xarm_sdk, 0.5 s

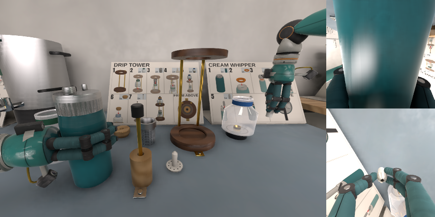R 547 -477 99, 1 1 -100, -85 52 0, 14, tips 0 -15 145, 12 15 146, -12 16 146. L 458 60 100, 36 -93 -1, 93 36 1, 33, tips 0 27 144, 12 -23 145, -12 -23 145. Base. Head -10 17. Camera 194 -16 227, 94 -17 -30, -17 -98 0
right.set_servo_cartesian([547.0, -476.9, 99.0, -179.7, 0.7, -121.6])
right.set_gripper_position(95)
right.move_thumb(0.0, -15.2, 144.6)
right.move_index(11.5, 15.4, 146.1)
right.move_middle(-11.5, 16.5, 145.9)
left.set_servo_cartesian([458.3, 60.1, 100.0, 149.4, 89.3, 80.4])
left.set_gripper_position(220)
left.move_thumb(0.0, 26.5, 143.8)
left.move_index(11.5, -23.4, 144.5)
left.move_middle(-11.5, -23.1, 144.8)
base.move(0.0, 0.0, 0.0)
head.move(-10.1, 17.3)

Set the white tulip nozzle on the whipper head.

right.set_servo_cartesian([512.6, -414.9, 199.3, -179.9, 0.1, -118.4])
right.set_gripper_position(0)
right.move_thumb(0.0, -2.4, 139.0)
right.move_index(11.5, 4.7, 142.2)
right.move_middle(-11.5, 6.5, 142.6)
left.set_servo_cartesian([458.3, 60.0, 100.0, 153.2, 89.3, 84.1])
left.set_gripper_position(118)
left.move_thumb(0.0, 1.7, 133.9)
left.move_index(11.5, -16.3, 143.7)
left.move_middle(-11.5, -14.1, 143.5)
base.move(0.1, 0.0, 0.0)
head.move(-10.1, 17.2)
